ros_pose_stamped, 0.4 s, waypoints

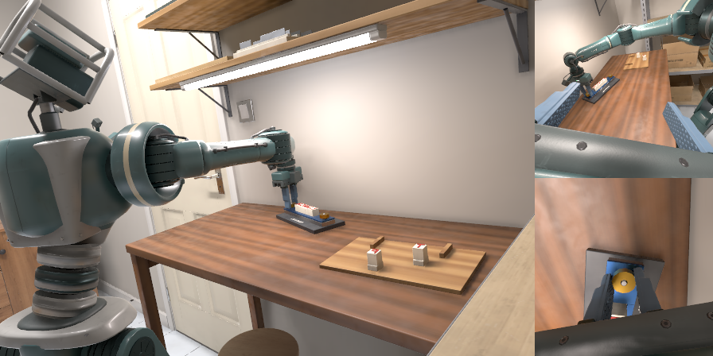R 587 -381 946, 1 0 -100, 88 -47 1, 27. L 445 104 1212, -23 -95 -20, -85 29 -43, 110. Base. Camera -672 -671 1266, 95 27 -17, 25 -96 -15
right_pose: {position: {x: 0.5870, y: -0.3810, z: 0.9462}, orientation: {x: 0.856, y: 0.517, z: 0.001, w: 0.003}}
right_gripper: {position: 0.0274}
left_pose: {position: {x: 0.4452, y: 0.1038, z: 1.2122}, orientation: {x: 0.330, y: -0.699, z: 0.495, w: 0.396}}
left_gripper: {position: 0.1100}
base: {forward: 0.0000, left: 0.0000, turn_left: 0.000}

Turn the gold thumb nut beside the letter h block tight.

right_pose: {position: {x: 0.5847, y: -0.3806, z: 0.9462}, orientation: {x: 0.962, y: 0.275, z: 0.002, w: 0.004}}
right_gripper: {position: 0.0424}
left_pose: {position: {x: 0.4446, y: 0.1039, z: 1.2125}, orientation: {x: 0.330, y: -0.699, z: 0.495, w: 0.396}}
base: {forward: -0.0002, left: -0.0001, turn_left: 0.000}
